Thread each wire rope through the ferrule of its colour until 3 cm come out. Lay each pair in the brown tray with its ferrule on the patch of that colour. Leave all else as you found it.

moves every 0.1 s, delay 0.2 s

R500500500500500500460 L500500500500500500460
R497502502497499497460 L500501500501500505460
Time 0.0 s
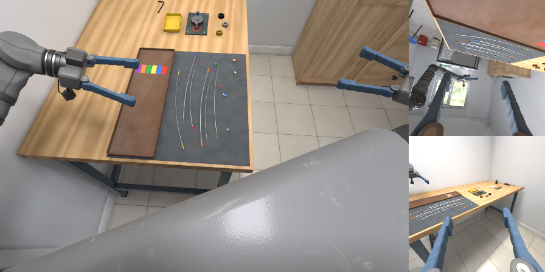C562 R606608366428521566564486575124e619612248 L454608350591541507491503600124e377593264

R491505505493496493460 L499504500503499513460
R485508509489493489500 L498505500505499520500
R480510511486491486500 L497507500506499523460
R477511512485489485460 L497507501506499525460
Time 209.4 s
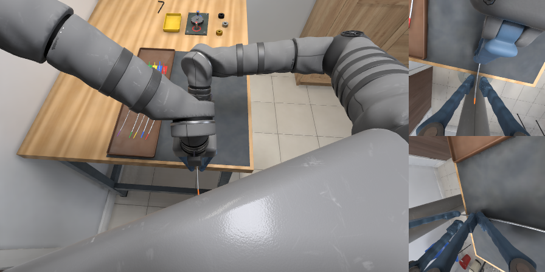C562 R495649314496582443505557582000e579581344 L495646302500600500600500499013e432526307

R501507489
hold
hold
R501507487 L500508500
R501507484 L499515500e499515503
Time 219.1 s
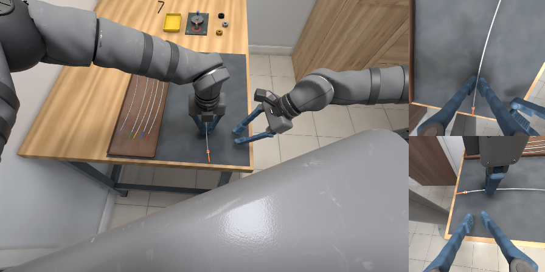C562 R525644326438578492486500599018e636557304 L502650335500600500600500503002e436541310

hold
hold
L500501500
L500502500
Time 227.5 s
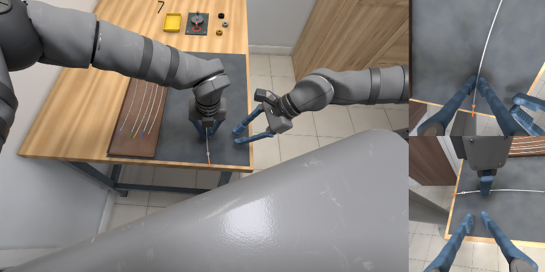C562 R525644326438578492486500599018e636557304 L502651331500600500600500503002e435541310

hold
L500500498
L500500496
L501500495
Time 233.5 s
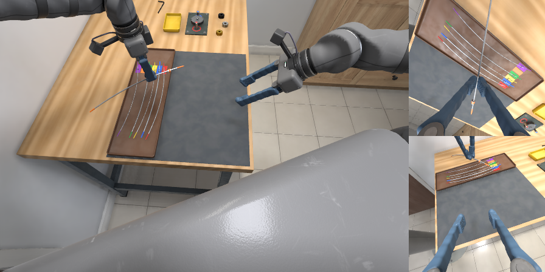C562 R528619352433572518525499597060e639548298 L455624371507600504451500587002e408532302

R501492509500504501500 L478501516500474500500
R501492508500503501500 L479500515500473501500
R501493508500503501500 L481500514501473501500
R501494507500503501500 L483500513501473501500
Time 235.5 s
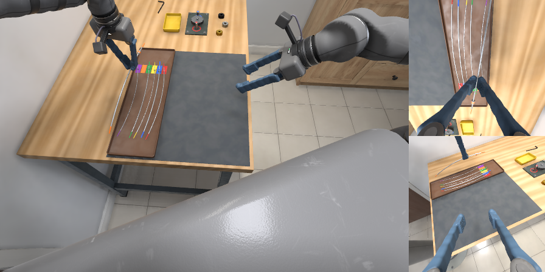C562 R528613358433571523533500594060e639547298 L440625382502600509403500525002e408535302

hold
hold
hold
hold
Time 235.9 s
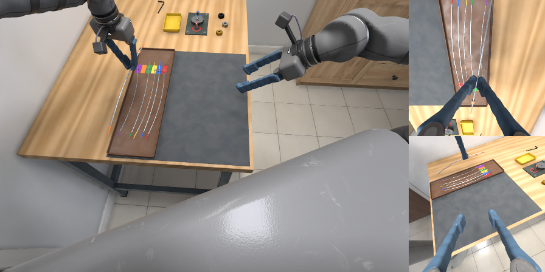C562 R528613358433571523533500594060e639547298 L440625382502600509403500525002e408535302

hold
hold
hold
hold
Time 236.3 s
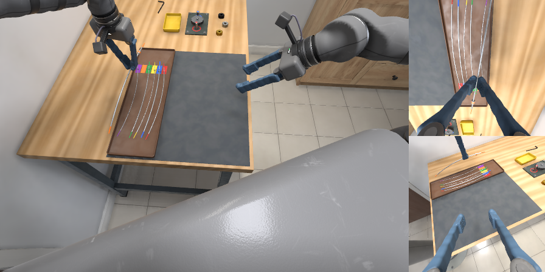C562 R528613358433571523533500594060e639547298 L440625382502600509403500525002e408535302

hold
hold
hold
hold
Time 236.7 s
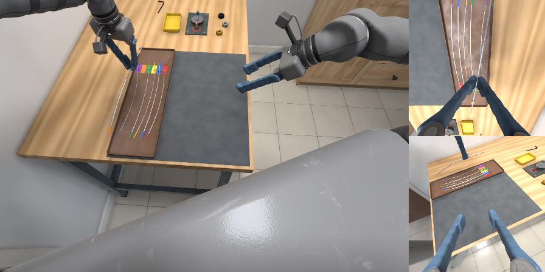C562 R528613358433571523533500594060e639547298 L440625382502600509403500525002e408535302

hold
hold
hold
hold
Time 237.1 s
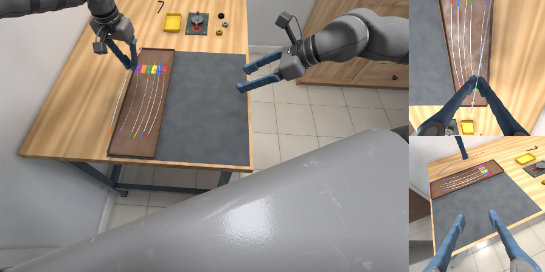C562 R528613358433571523533500594060e639547298 L440625382502600509403500525002e408535302

hold
hold
hold
hold
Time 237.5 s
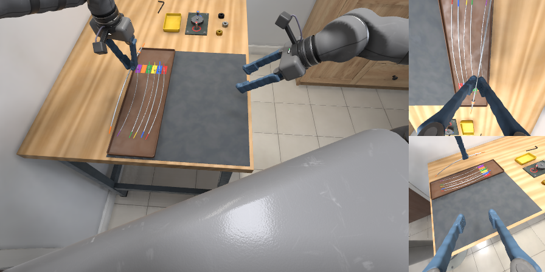C562 R528613358433571523533500594060e639547298 L440625382502600509403500525002e408535302

hold
hold
hold
L499500501500492500500
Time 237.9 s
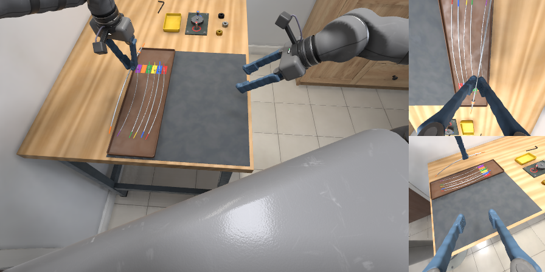C562 R528613358433571523533500594060e639547298 L440625382502600509403500525002e408535302

L498502501500486500500
L498512502499485500500
L499524503498489500500
L500536508498492500500
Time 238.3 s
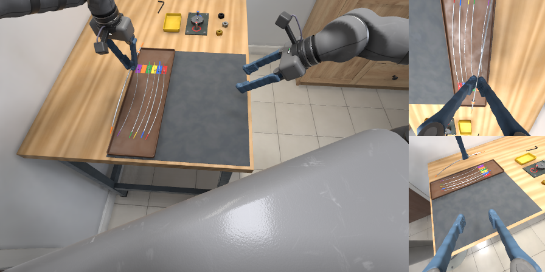C562 R528613358433571523533500594060e639547298 L440625382501600509401500517002e409535303

L502543513498492500500
L502543514498492501500
L502541512498492501500
L501534509499493501500
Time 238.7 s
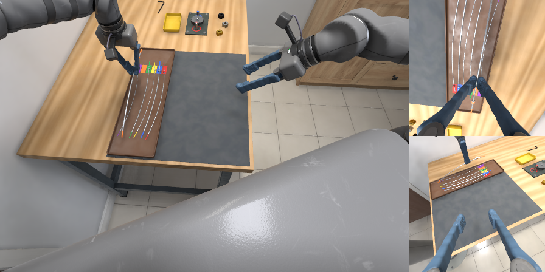C562 R528613358433571523533500594060e639547298 L439635385501600506400501507002e415545306

L500529506499494500500
L500521504
L500516502
L500510501499499501500
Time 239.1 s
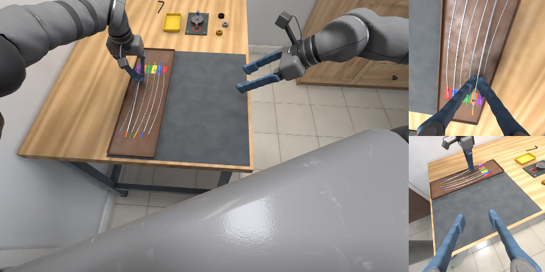C562 R528613358433571523533500594060e639547298 L440646387500600504400500499002e423555308

L500507500
L501505500498500500500
L500503500498500500500
L500502500498500500500
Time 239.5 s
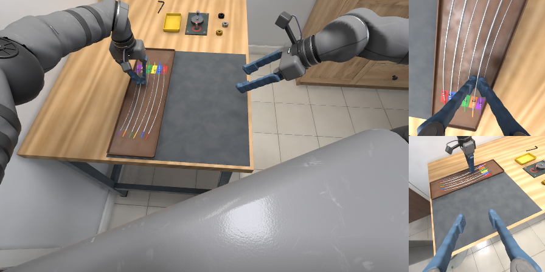C562 R528613358433571523533500594060e639547298 L440650388500600503400500498002e426558308

L500501500498500500500
L500501500498500500500
hold
hold
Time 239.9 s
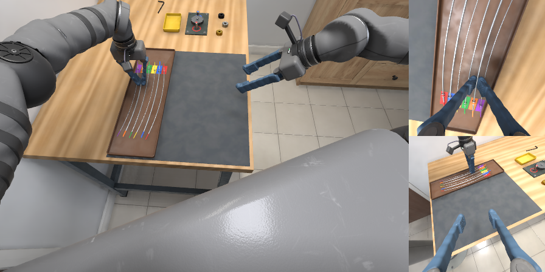C562 R528613358433571523533500594060e639547298 L440650388500600500400500498002e429560308

L501501500499500500510
L500501500499500500507
hold
L500501500500500500500
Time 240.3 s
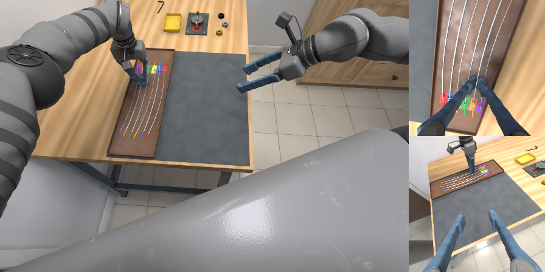C562 R528613358433571523533500594060e639547298 L440650388500600499400500498002e431562308

hold
hold
hold
hold
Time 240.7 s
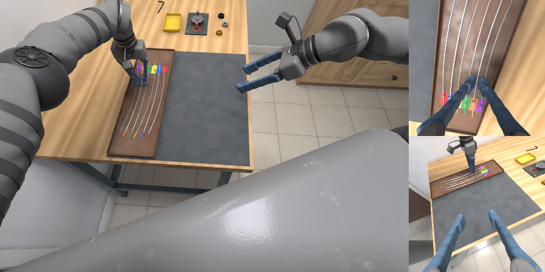C562 R528613358433571523533500594060e639547298 L440650388500600499400500498008e432562308

L499495500
L499487500
L500472500
L504458499500500500540
L515449495500500500540
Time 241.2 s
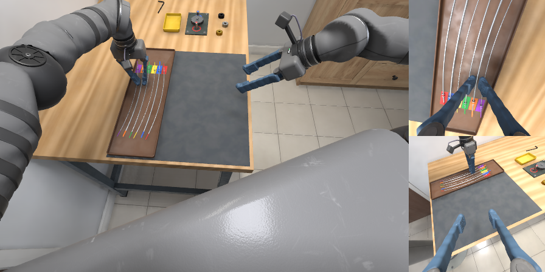C562 R528613358433571523533500594060e639547298 L440647388500600499400500498008e430559309

L527447491500500500540
L542452486499500500540
L552459483499500500540
L559466481499500500526
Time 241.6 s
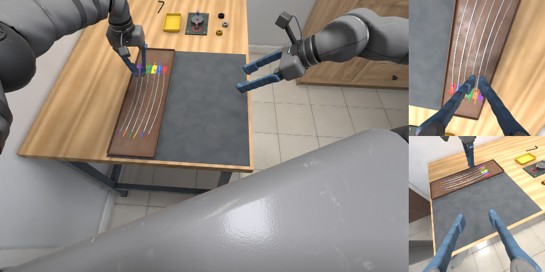C562 R528613358433571523533500594060e639547298 L445633386500600500400500498021e425545308

L560470480
L554474482
L544479486
L529486491
